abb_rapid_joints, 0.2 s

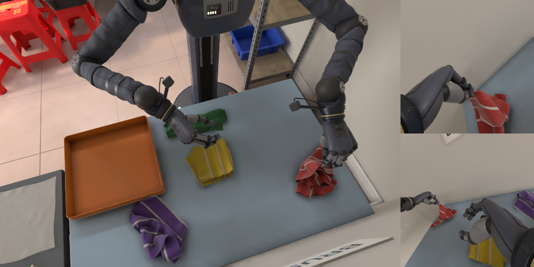R joints 21 59 -28 120 69 -35 64, 513 -150 207, 7 86 -50, 100 -8 0, 35, tips 15 22 125, 24 72 125, 6 72 125, -10 40 66, -21 39 60. L joints 62 37 -67 92 23 -54 50, 704 154 167, 40 1 -92, -90 19 -39, 0, tips 15 -39 125, 23 -47 124, 5 -47 126, -10 -43 56, -22 -42 50. Torso joints 681. Base. Camera 829 -262 847, -44 10 -89, 28 96 -3
T_ROB_R: MoveAbsJ [20.7,58.9,-27.5,120.1,69.3,-34.7,63.9], vmax, fine, tool0;
T_ROB_R: g_MoveTo 34.6;
T_ROB_R: Set_thumb [14.9,22.1,124.6];
T_ROB_R: Set_index [23.8,71.7,125.3];
T_ROB_R: Set_middle [6.5,71.6,125.3];
T_ROB_R: Set_ring [-9.8,40.0,66.0];
T_ROB_R: Set_little [-21.4,38.9,59.6];
T_ROB_L: MoveAbsJ [62.5,36.9,-66.7,91.6,22.5,-53.6,49.7], vmax, fine, tool0;
T_ROB_L: g_MoveTo 0.0;
T_ROB_L: Set_thumb [14.8,-38.7,125.5];
T_ROB_L: Set_index [23.0,-47.0,124.5];
T_ROB_L: Set_middle [4.8,-46.9,125.7];
T_ROB_L: Set_ring [-9.9,-42.9,55.9];
T_ROB_L: Set_little [-21.7,-41.7,50.5];
Set_torso [680.5];
Set_base [0.0,0.0,0.0];

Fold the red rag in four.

T_ROB_R: MoveAbsJ [20.8,58.9,-27.5,120.2,69.3,-34.8,64.0], vmax, fine, tool0;
T_ROB_R: g_MoveTo 34.2;
T_ROB_R: Set_thumb [15.1,22.2,124.6];
T_ROB_R: Set_ring [-9.8,39.9,66.0];
T_ROB_R: Set_little [-20.9,39.0,59.0];
T_ROB_L: MoveAbsJ [64.5,38.1,-66.8,96.2,22.2,-58.5,53.0], vmax, fine, tool0;
T_ROB_L: Set_thumb [16.3,-58.3,117.8];
T_ROB_L: Set_index [21.5,-42.2,122.3];
T_ROB_L: Set_middle [5.3,-40.0,121.2];
T_ROB_L: Set_ring [-10.2,-42.4,56.2];
T_ROB_L: Set_little [-21.3,-41.8,50.4];
